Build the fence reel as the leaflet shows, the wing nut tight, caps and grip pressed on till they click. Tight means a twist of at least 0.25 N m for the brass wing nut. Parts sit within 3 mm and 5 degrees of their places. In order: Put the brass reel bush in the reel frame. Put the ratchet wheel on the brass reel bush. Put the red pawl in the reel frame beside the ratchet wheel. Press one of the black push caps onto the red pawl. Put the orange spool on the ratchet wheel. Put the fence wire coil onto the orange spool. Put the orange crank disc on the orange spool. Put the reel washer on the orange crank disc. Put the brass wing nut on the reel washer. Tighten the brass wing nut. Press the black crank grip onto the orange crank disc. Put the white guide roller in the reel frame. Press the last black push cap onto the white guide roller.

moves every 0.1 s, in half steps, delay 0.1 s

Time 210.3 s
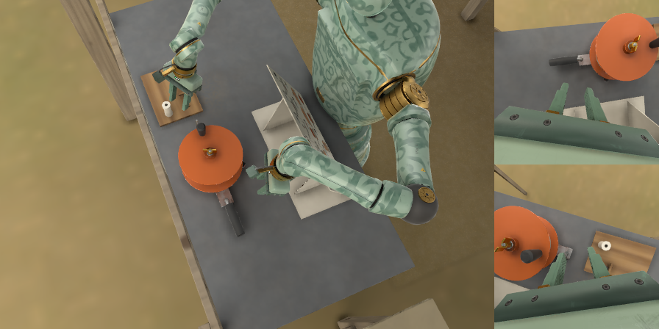C569 R451776410480594472421501561041e489729491 L515764340466594499496500600032e601719315

R444568547500490500500
R452564543500490500500
R463550531500492500500
R478532518
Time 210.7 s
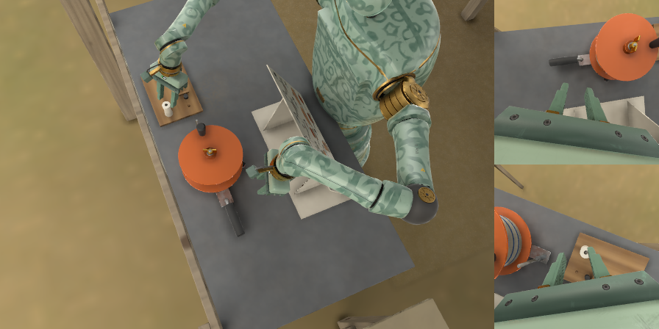C569 R439790420482594471416501555041e488737496 L515764340466594499496500600032e601719315

R491514509500498502500
R498504504
hold
hold
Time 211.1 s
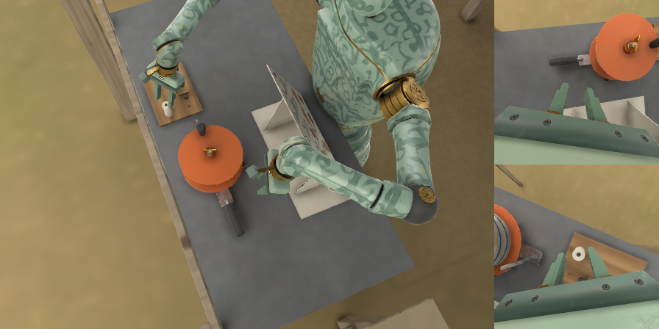C569 R437793421482594470415500553041e488740497 L515764340466594499496500600032e601719315

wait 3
R500504500
R500512500
R500524500
R500530500
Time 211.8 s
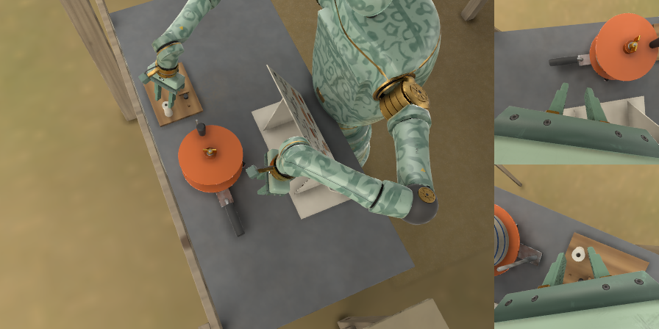C569 R437796421482594471415500553041e488741497 L515764340466594499496500600032e601719315

R500532500
R502534502
R502532502
R502526500
